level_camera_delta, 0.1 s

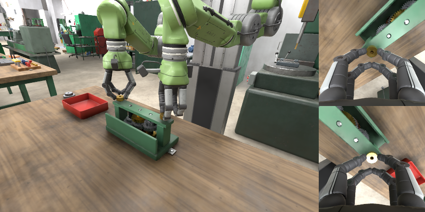R -134 212 528, 0 100 0, -99 0 -15, 22, tips 19 -18 146, 18 19 146, -18 6 142, -18 -5 142. L 38 211 393, 0 100 1, -18 0 98, 22, tips 18 19 146, 18 -19 146, -18 -6 141, -18 6 141. Base. Camera 1176, 1 44 90, 100 -3 0

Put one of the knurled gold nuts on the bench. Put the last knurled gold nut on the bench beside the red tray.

R493499498499458500485t500520492i500471487m500487493r500513493 L498500506499458500485t500481493i500526489m500512495r500488495
